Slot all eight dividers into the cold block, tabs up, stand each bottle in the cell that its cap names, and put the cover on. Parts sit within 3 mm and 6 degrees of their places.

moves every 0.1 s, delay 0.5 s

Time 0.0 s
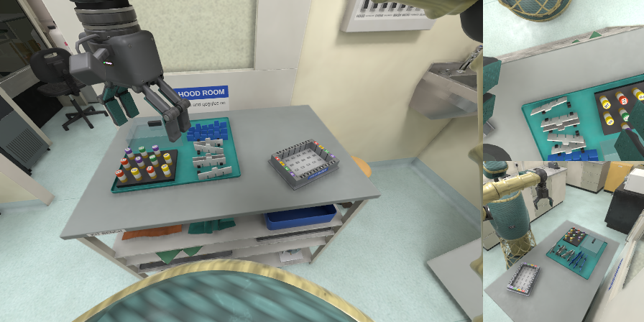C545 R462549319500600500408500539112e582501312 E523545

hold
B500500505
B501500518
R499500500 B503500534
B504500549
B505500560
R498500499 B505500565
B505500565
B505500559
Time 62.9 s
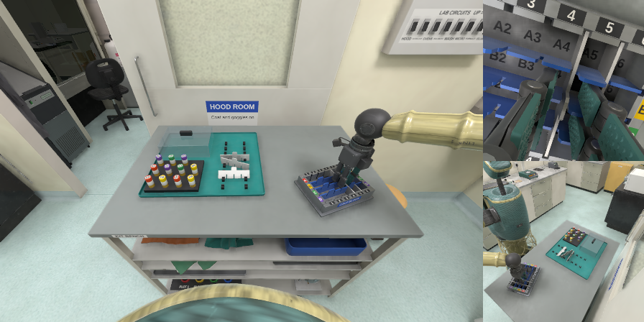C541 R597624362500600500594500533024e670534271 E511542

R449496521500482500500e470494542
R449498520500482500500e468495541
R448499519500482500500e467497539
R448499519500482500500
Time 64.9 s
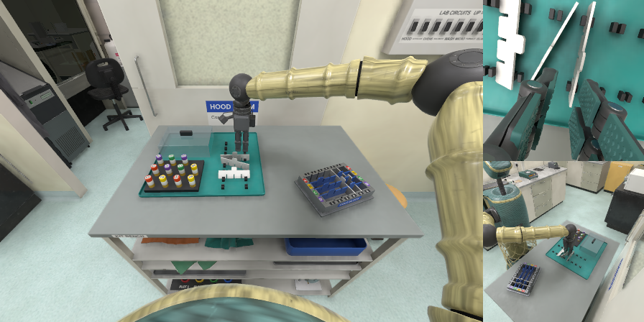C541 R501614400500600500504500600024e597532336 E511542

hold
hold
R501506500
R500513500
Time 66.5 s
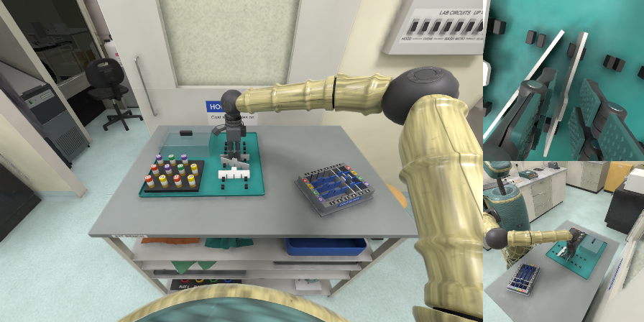C541 R497627402500600500498500600024e594539339 E511542

hold
hold
hold
hold
R501500500
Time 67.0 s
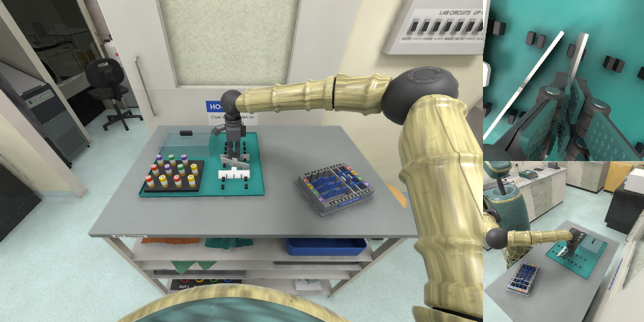C541 R496627402500600500498500600002e594539339 E511542

hold
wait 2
R500492500
R501482499500501500500
R509471495500504500500
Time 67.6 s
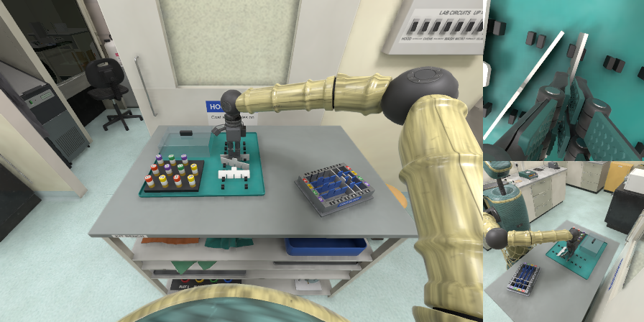C541 R497627402500600500498500600002e594539339 E511542

R519466491500507500500
R532469486500511500500
R541477482500515500500
R546485479499517500500
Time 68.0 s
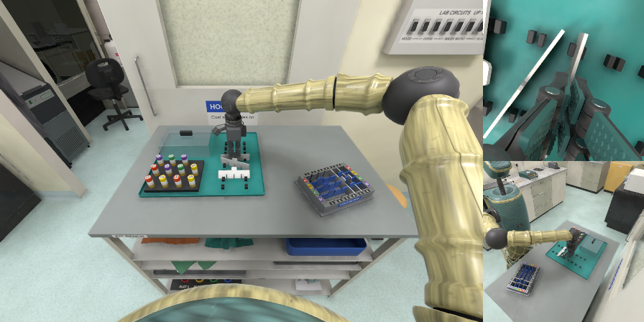C541 R497625402500600500498500600002e594537338 E511542

R548490478499518500500
R548494478499519500500
R548496478499519499500
R548498478499519499500
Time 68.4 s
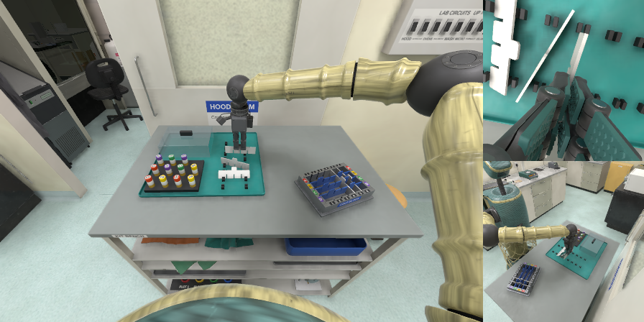C541 R507612397500600501512499599002e607528330 E511542

R548498478500518500500e539497469
R549499478500518500500e539500467
R549498479499518500500
R548499478499519499500
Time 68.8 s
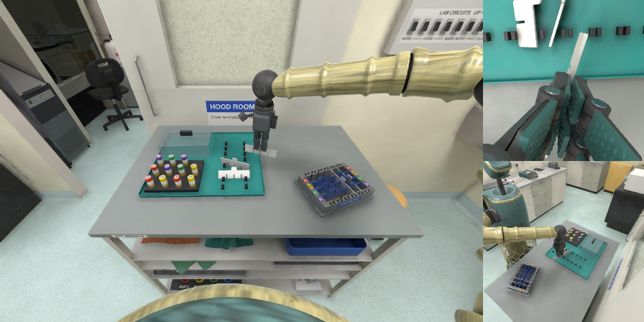C541 R528608388500600501539500592002e625523317 E511542

R548498478499519499500
R548499478500519499500
R548500479500518500500
R546502480499517500500
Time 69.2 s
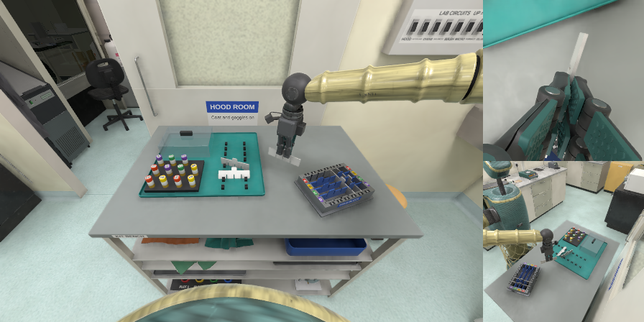C541 R549607378500600501563500578002e642522302 E511542

R542504481499516499500e526510466
R534506484500514499500
R526508488500510499500
R515509493499506499500
